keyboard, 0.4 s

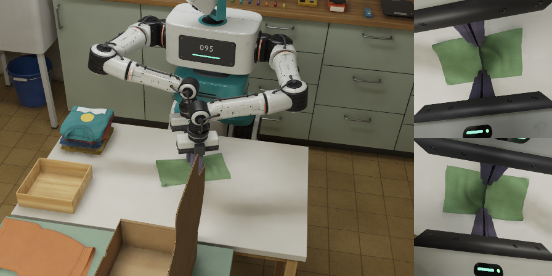R -17 1167 1474, 4 99 -15, -98 0 -22, 2. L 4 1167 1383, -2 100 6, 98 0 21, 3. Base. Camera 1184, 2 59 81, 100 -3 0

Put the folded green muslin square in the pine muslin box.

R> r28 z2 L> r29 s1
